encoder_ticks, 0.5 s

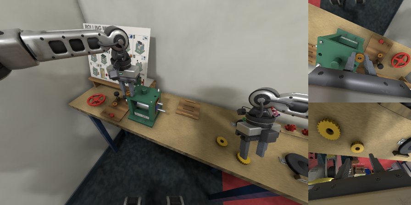R joints 91 77 -110 116 -82 99 33, 255 -358 898, -50 -5 -87, 11 -99 0, 55. L joints 101 28 -98 88 -80 88 -137, 483 109 1004, 0 0 -100, 26 96 -1, 25. Torso joints 415. Base. Camera 122 -1 1292, 72 -1 -70, -1 -100 0
3085,2924,802,3366,1120,3171,2420,55,3201,2369,936,3045,1142,3049,492,25,415,0,0,2048

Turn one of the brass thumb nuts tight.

3084,2923,802,3365,1119,3170,2421,55,3194,2371,944,3044,1136,3055,292,14,415,0,0,2048
